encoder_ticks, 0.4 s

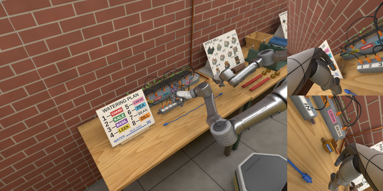R joints 65 16 -84 90 27 -104 78, 639 -10 77, -1 -51 -86, 100 -2 0, 11, tips 16 31 122, 18 70 123, 7 47 80, -11 43 72. L joints 19 63 -37 114 0 -85 84, 620 498 159, 24 34 -91, -73 -55 -40, 11, tips 17 -31 122, 18 -71 124, 7 -47 80, -11 -44 71. Torso joints 764. Base. Camera -126 1153 1003, 70 -39 -60, -56 -82 -12
2793,2235,1087,3069,2355,864,2936,11,16,31,122,18,70,123,7,47,80,-11,43,72,2269,2762,1632,3342,2044,1077,3000,11,17,-31,122,18,-71,124,7,-47,80,-11,-44,71,764,0,0,2048

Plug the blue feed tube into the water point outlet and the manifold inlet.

2801,2189,1060,3042,2361,807,2927,12,16,31,122,18,70,123,7,47,81,-11,43,71,2276,2823,1585,3296,2081,1199,2862,11,17,-31,123,18,-70,124,7,-47,80,-11,-44,70,763,0,0,2048
